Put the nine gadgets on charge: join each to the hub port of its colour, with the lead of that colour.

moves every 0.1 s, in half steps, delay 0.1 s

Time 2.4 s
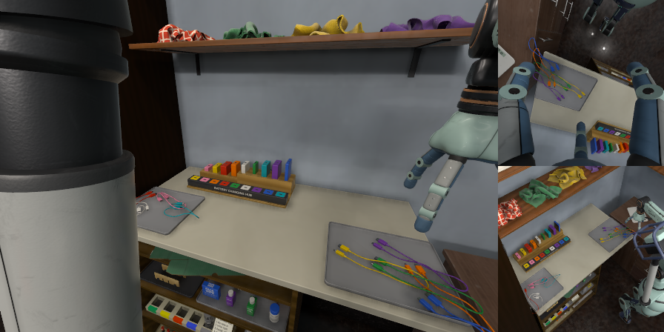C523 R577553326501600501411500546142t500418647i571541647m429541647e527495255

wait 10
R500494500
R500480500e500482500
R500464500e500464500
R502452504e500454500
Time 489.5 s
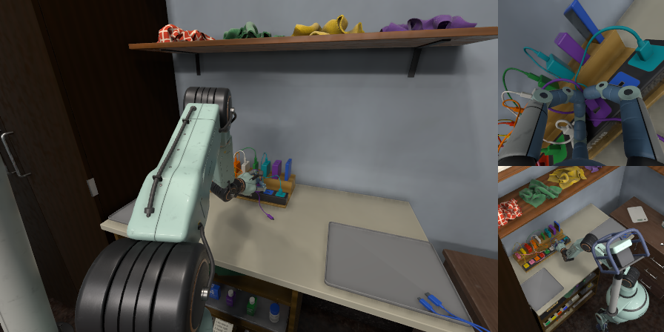C523 R510618476554529579504593463002t500498634i513505634m491503632e475525384

R497498499488500491500
R497498502487500489500
R495500503487500489500
R496500500491500494500
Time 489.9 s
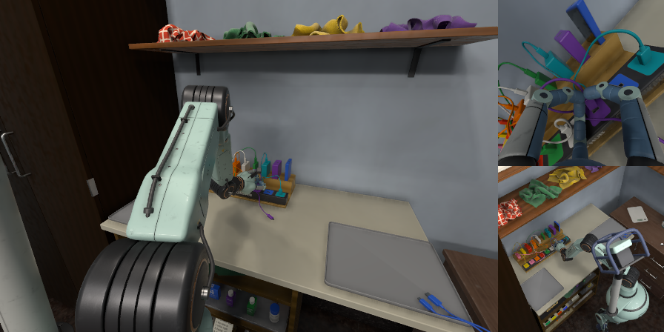C523 R509618476556532576510589455002t500498634i513506634m490503632e474524383

hold
hold
R500500500
hold
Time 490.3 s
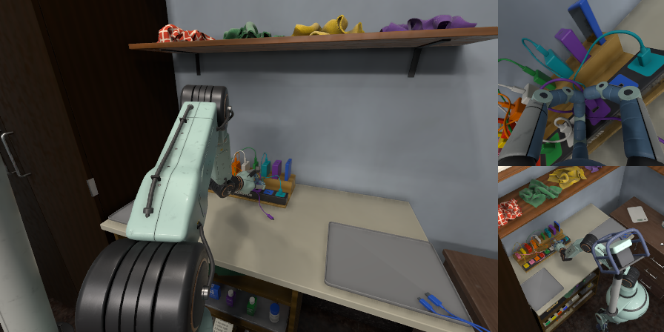C523 R509618476557533575511587453002t500498634i513506634m490503632e473524383

hold
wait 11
R496502498497500502500
R492504495493498504500
R490506495489498509500
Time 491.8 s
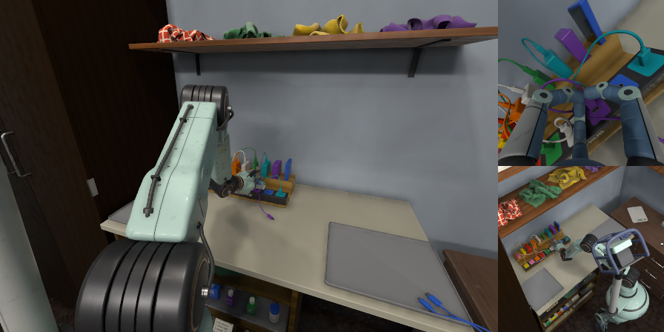C523 R509618476557534575511587452002t500497634i513505634m490503633e473524383

R491506496484498512500t500508494i488496492m509497494
R493506497482496516500t500509493i487496491m510497493
R495504499481496519500i486496491
R496502498481494519500
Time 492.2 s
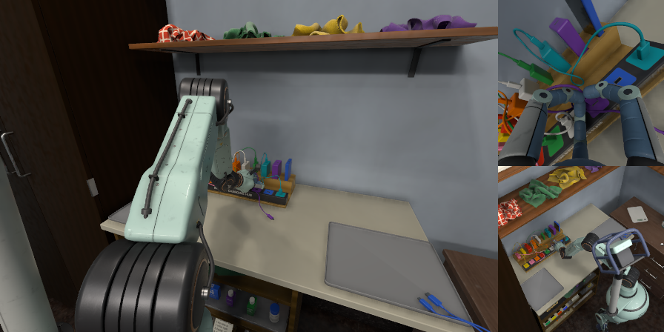C523 R507619475552546572505583444002t500497634i514504635m491503632e474519381

R499500498484494517500
R499502498490496511500
hold
hold
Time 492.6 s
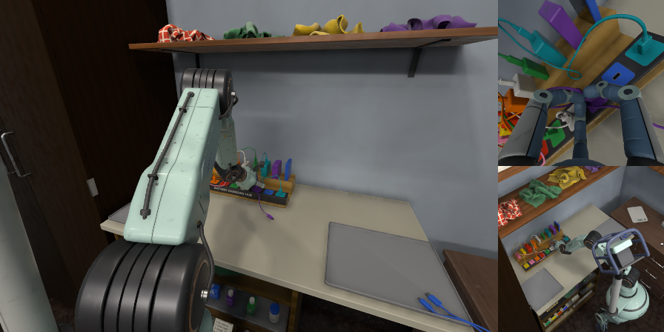C523 R507619475544558568499576435002t500497634i514504635m491504632e476515378

hold
Rt500511491i483494488m512494491
R499506498t500516486i477491481m518491484
R499512498t500517484i475489478m520490482
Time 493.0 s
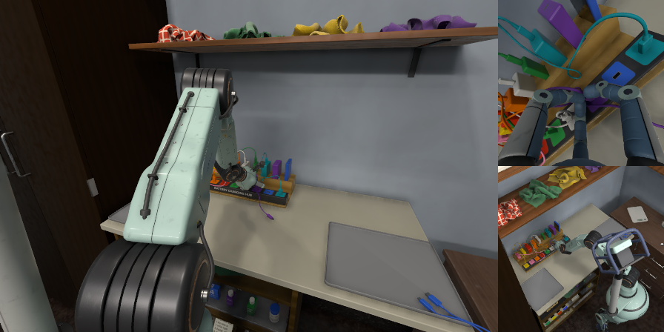C523 R507619475544559568499576435002t500498634i514504635m491504632e476515378

R499516498
R499520498
R499524498m520490481
R499526498
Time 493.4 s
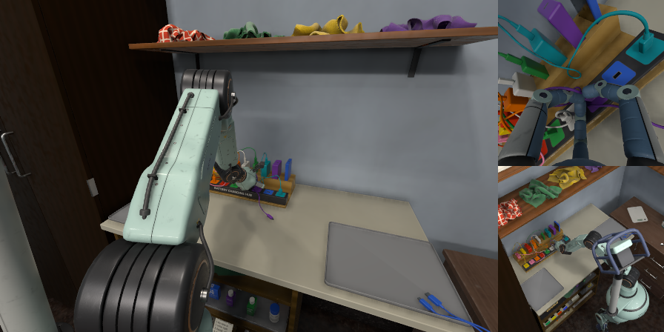C523 R507620475544558569499577436001t500497634i514502634m492503632e476516379

R500500500498500501500
hold
hold
hold
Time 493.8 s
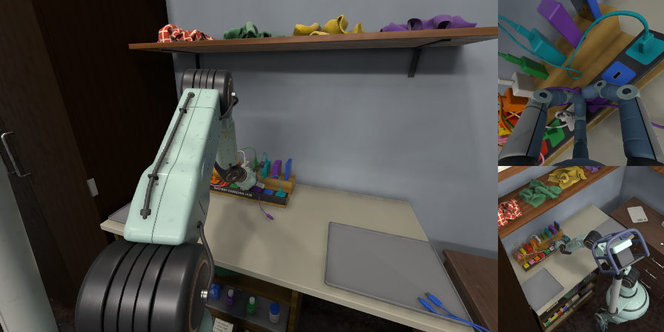C523 R507620475544559568499576435001t500498633i513502633m492503632e476516378

hold
hold
R500500500
hold
hold
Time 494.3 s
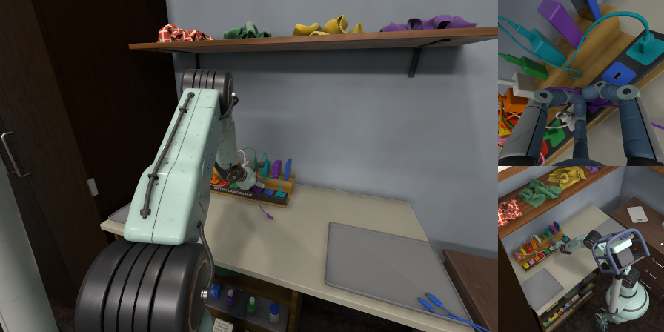C523 R507620475544559568499576435000t500498633i513503633m492504632e476516378

hold
Ri477490480
Rt500512488i480492484m516491485
Rt500500495i490498492m506497493
Rt500488499i500503498m496503499
Rt500485500i503505500m493505501
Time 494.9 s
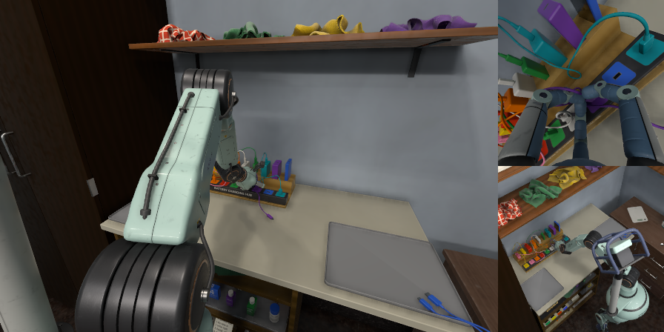C523 R507620475544559568499576435001t500497633i513502633m492503632e476516378

Rt500485501i503506500
Rt500489501i502506500m495504502
Ri500503500
hold
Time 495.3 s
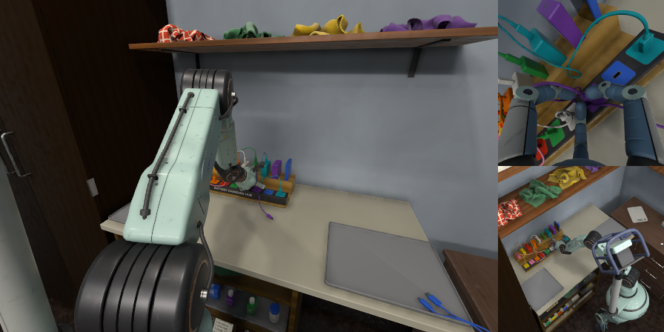C523 R507620475544559568499576435020t500481633i516508632m486508632e476516378

R498498497t500500501
R496496493t500502500
R493490488t500504500
R491486485
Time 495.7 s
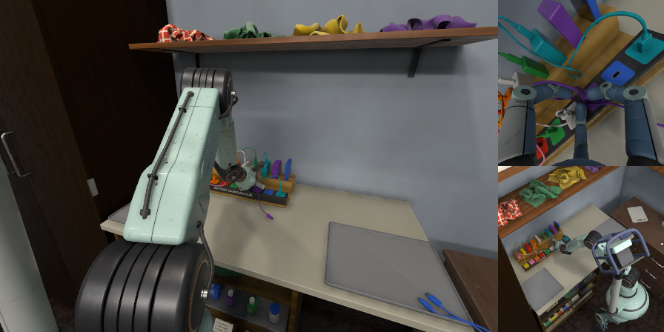C523 R506619474544559568499576435022t500479633i515509632m484509633e476515378

R488480479
R487474478
R488476479
R491482485
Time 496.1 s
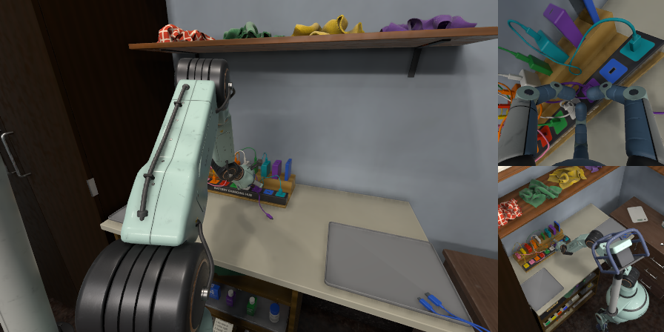C523 R504615470544558568499576435020t500482633i515509632m484509633e474510374

R494490490
hold
hold
R495490489t500498500i502501500m498501500
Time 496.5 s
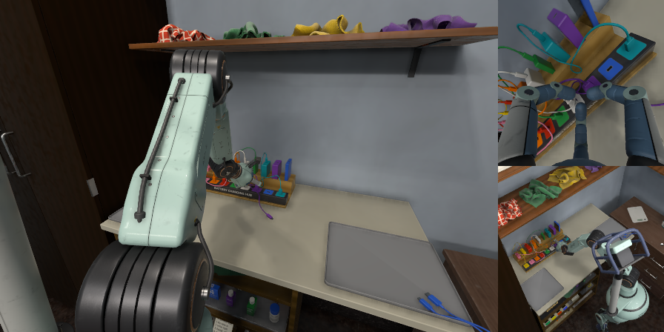C523 R502612468544559568499576435020t500482633i515509632m484509633e474507372

R490478476498498501500
R490468460494490501500
R493470450488480503500
R509488453474466504500
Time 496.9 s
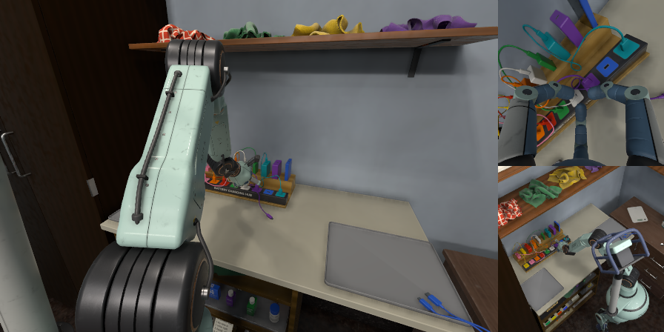C523 R500608463541560569501575434023t500480633i517510632m483510633e473502368

R522508459464454503500
R529520464459446502500
R533528466458444500500
R534530468458440500500
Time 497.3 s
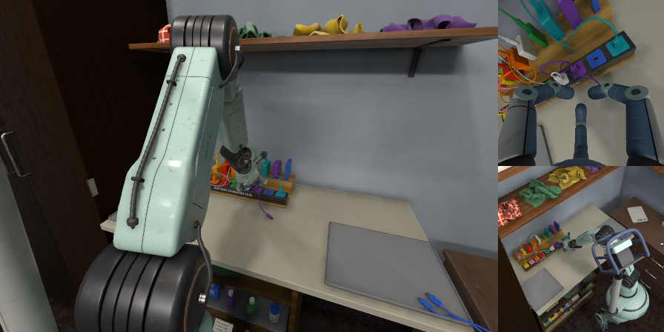C523 R503609453519576562523558422024t500480633i517510632m483510633e481495360

R534530470460436503500
R530528472459436502500
R527530472457438495500
R524528474455442487500
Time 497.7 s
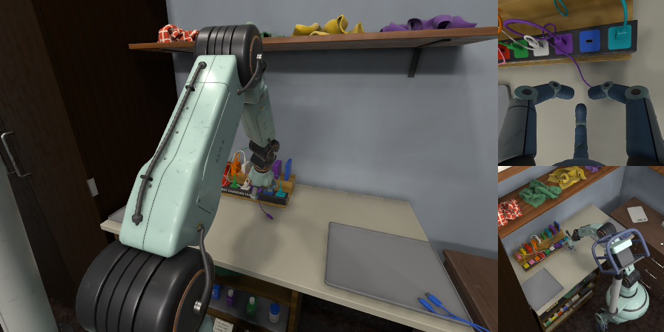C523 R510616446496592539560533427024t500480633i517510632m483510633e490500362

R522526478456448485500
R516518483463462485500
R512512488474476488500
R506506494486488492500
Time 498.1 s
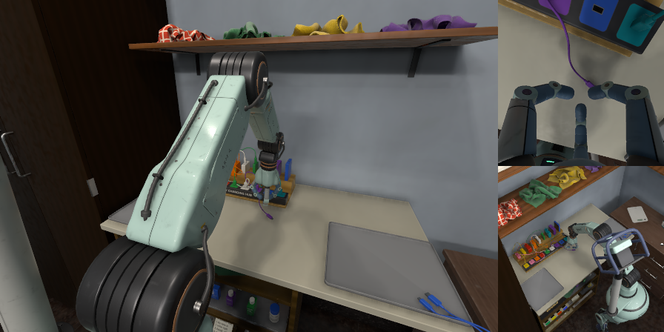C523 R515621440497600506586506449024t500480633i517510632m483510633e493509370

hold
hold
hold
R497518499500490500500
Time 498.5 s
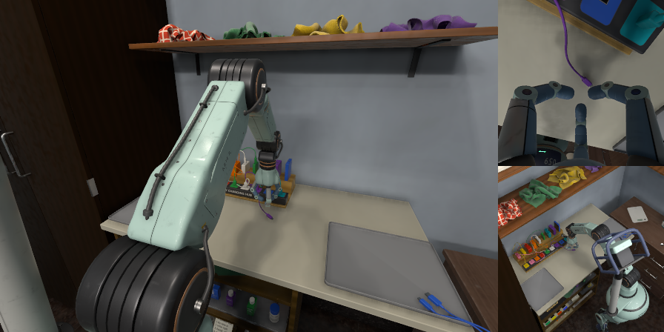C523 R516622439500600500589500454024t500480633i517510632m483510633e492511371

R497536499500480500500
R497554499501472502500
R497564499501466502500
R497556499500474500500
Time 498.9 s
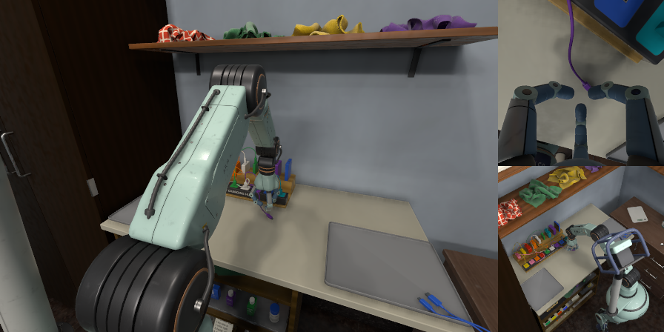C523 R515629439500600500594500466024t500480633i517510632m483510633e493515374

R497540499500486500500
R499526498500494500500
R502514499
R500506500
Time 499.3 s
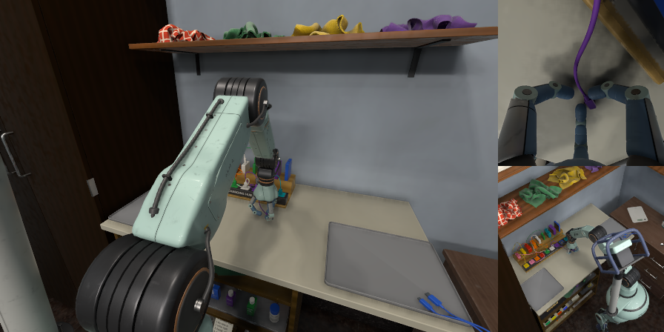C523 R515639439500600500598500479024t500480633i517510632m483510633e494520377

R500502500
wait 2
R500502500
R500504500
R500508500
R500500500
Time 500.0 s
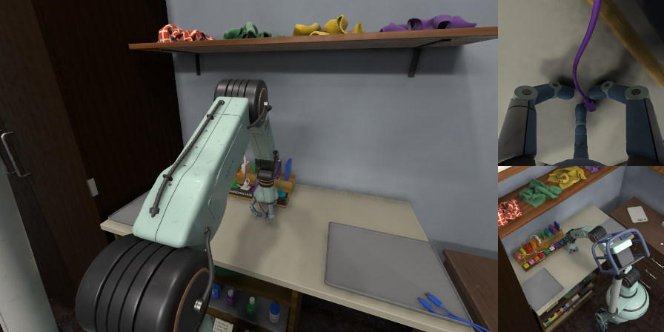C523 R515640439500600500598500479024t500480632i517510632m483510632e494520377

Ri500500501
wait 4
Rt500505500i496497500m505498500
hold
Rt500505500i496498500m505497500
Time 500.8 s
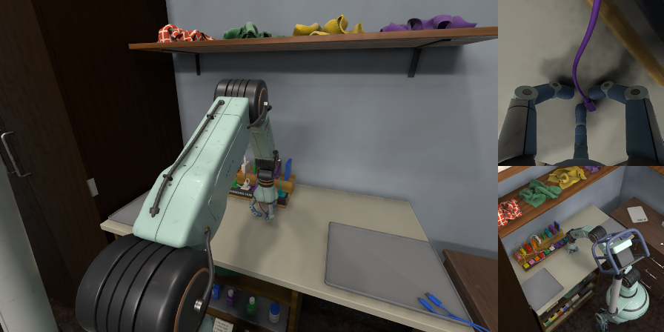C523 R515640439500600500598500479022t500481633i516510633m483510633e494520377

Rt500504500i499500500m505497500
Rt500504500i500501500
Rt500504500m505497500
Rt500504500m505497499
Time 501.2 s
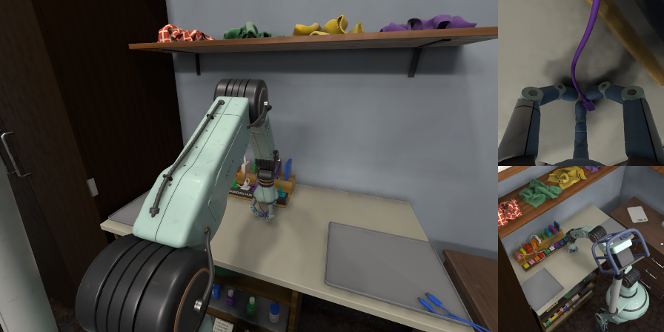C523 R515639439500600500598500479013t500487633i515508633m488507633e494520377

Rt500505500m506497499
Rt500505500m506497499
Rt500505500m506498499
Ri498500499m506498499
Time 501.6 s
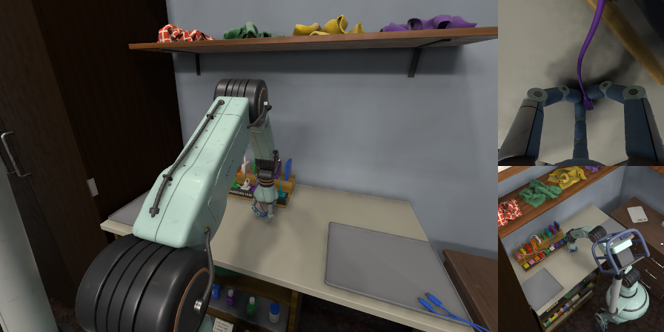C523 R515639439500600500598500479008t500493633i517508633m490504634e494520377

Rt500501498i495498497m505498496
Rt500503496i491496495m508496494
R500500500t500505494i488495492m511495491
R500492500t500506496i488495493
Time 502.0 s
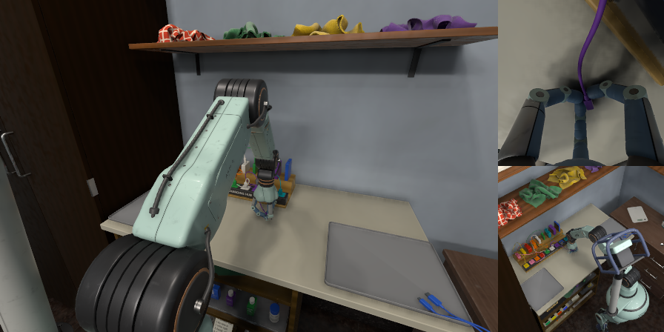C523 R515640439500600500598500479006t500495632i517508633m491504633e494520377

R500486500i489496494
R500480500
R501472502
R501466502
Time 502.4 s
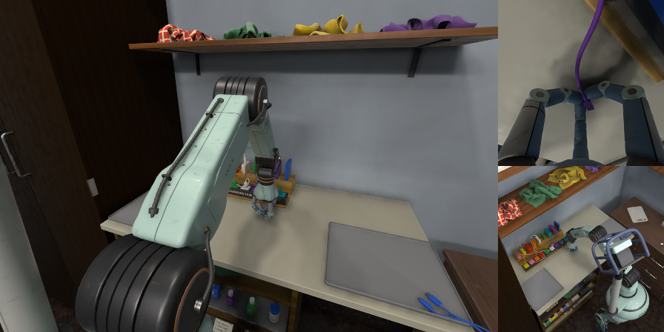C523 R515637439500600500598500479005t500495632i515506632m492504633e494519376

R500462500
R500464500
R500472500
R500482500
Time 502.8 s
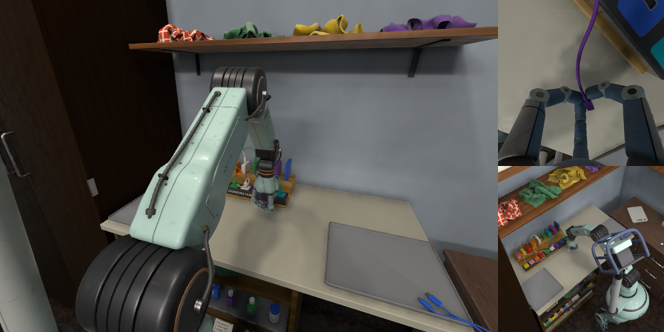C523 R515629439500600500598500479005t500495632i515506632m492504633e493514374

hold
hold
hold
R500492500503502501500
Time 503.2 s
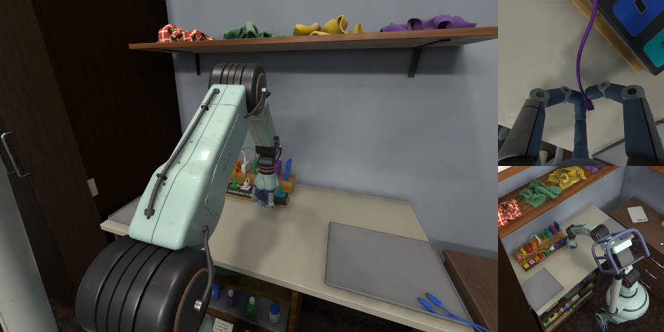C523 R515627439500600500598500479005t500495632i515506632m492504633e493513373

R500480500507506503500
R500468500511512503500
R500456500514516503500
R501444502518518506500
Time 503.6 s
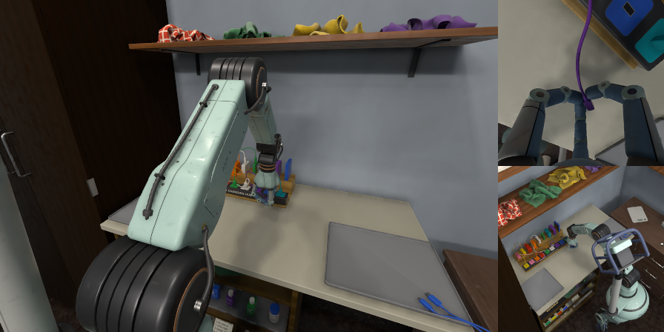C523 R515623439499600505597502474005t500495632i515506632m492504633e493509370

R501430506522522505500
R503418512526528508500
R503408517530530507500
R506406525533532508500
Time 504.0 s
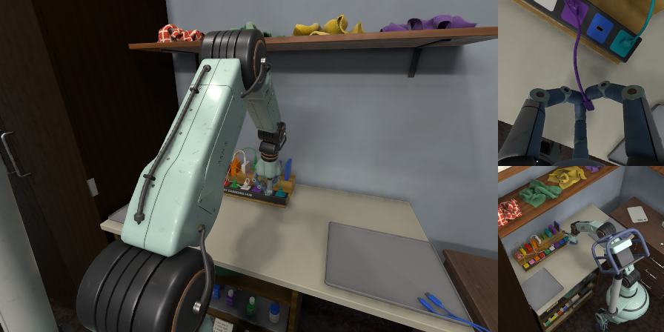C523 R515608441496598521591512459005t500495632i515506632m492504633e491499361

R506410534533532508500
R512422547534532510500
R515438559532530511500
R518452569531530509500
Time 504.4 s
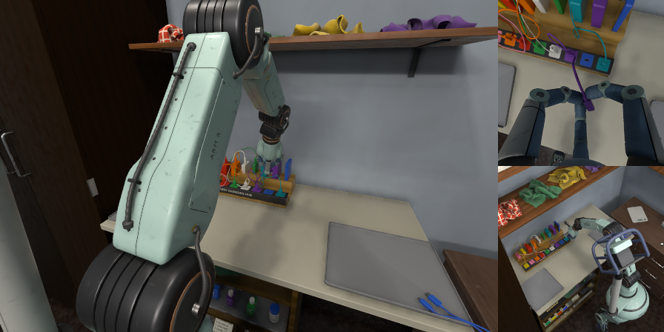C523 R517588449498589546577530444004t500495632i515506632m492504633e489490351

R520464579530530510500
R521482585528528511500
R525496592526526512500
R529506595525526511500
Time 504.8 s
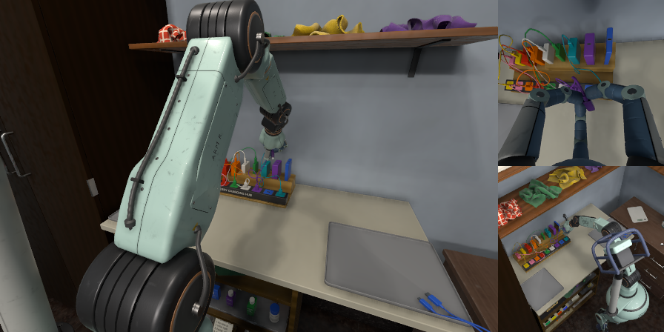C523 R521579466504577564561549437004t500495632i515506632m492504633e490493354

R529514595522524510500
R527518591521522508500
R525518583521520508500
R522516571518516506500
